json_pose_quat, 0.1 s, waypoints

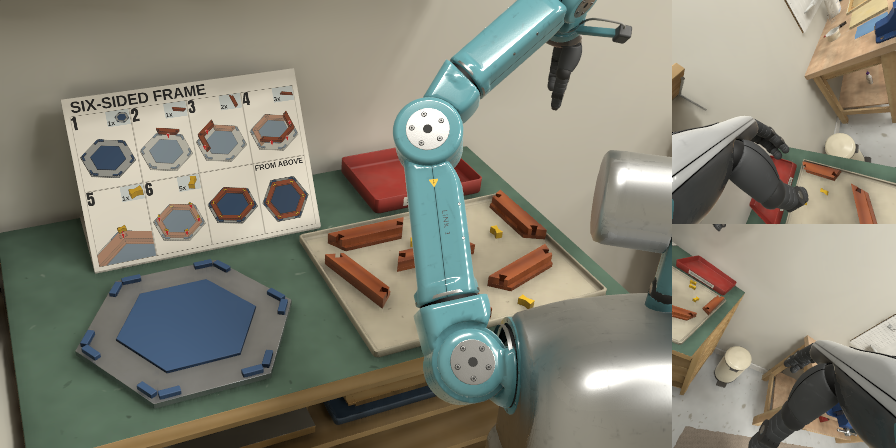R 371 -333 300, 0 0 -100, 100 0 0, 96, tips 15 -12 123, 21 106 124, 4 106 125. L 559 41 336, 0 1 -100, -95 31 0, 54, tips 15 -12 124, 21 -81 125, 4 -82 125. Base. Camera -648 448 891, 83 -4 -56, -3 -100 3
{"right": {"position": [0.371, -0.333, 0.300], "rotation": [0.000, -0.707, -0.708, 0.000], "gripper": 0.096, "thumb": [0.015, -0.012, 0.123], "index": [0.021, 0.106, 0.124], "middle": [0.004, 0.106, 0.125]}, "left": {"position": [0.559, 0.041, 0.336], "rotation": [0.003, -0.588, 0.809, 0.001], "gripper": 0.054, "thumb": [0.015, -0.012, 0.124], "index": [0.021, -0.081, 0.125], "middle": [0.004, -0.082, 0.125]}, "base": [0.000, 0.000, 0.000]}

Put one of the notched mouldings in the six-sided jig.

{"left": {"position": [0.580, 0.040, 0.289], "rotation": [-0.001, -0.555, 0.832, -0.001], "gripper": 0.047, "thumb": [0.016, -0.022, 0.123], "index": [0.021, -0.076, 0.125], "middle": [0.004, -0.079, 0.125]}}
